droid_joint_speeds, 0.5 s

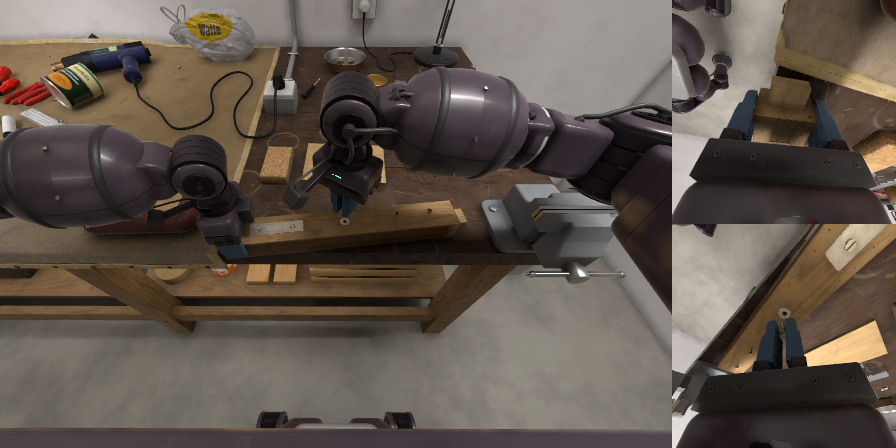R joints 81 39 -63 113 -106 97 -59, 541 -15 101, 0 0 -100, 55 83 0, 9. L joints 68 64 -66 124 70 -83 -9, 518 190 29, 0 -1 -100, 99 12 0, 60. Torso joints 175. Camera 232 0 455, 60 0 -80, 0 -100 0

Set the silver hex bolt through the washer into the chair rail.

[0.09, 0.04, -0.13, -0.01, 0.05, -0.12, -1.28, 1.00, 0.00, 0.00, 0.00, 0.00, 0.00, 0.00, 0.00, 0.47, 0.000]
